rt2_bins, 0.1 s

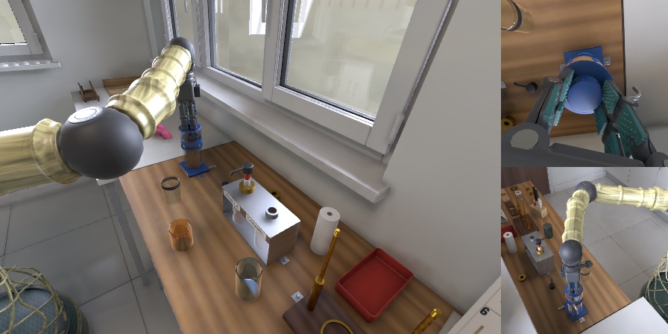R 822 -317 206, 0 -1 -100, 69 72 -1, 41. Camera 298 -979 572, 67 48 -56, 61 -79 4

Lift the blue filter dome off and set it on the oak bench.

0 128 128 128 128 128 128 183
